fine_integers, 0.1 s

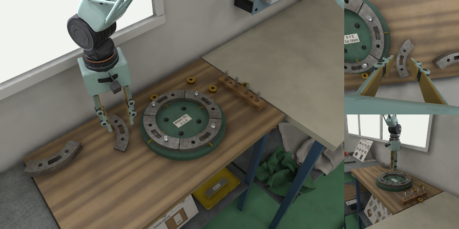R 314 -819 887, 0 0 -100, 95 -31 0, 58. Base. Camera 554 -224 1585, -41 -53 -74, -76 65 -5
31421,-81925,88668,-25462,-18389,8,5801,0,0,0

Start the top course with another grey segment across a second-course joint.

31357,-82200,87768,-25474,-18386,8,5802,-13,2,0
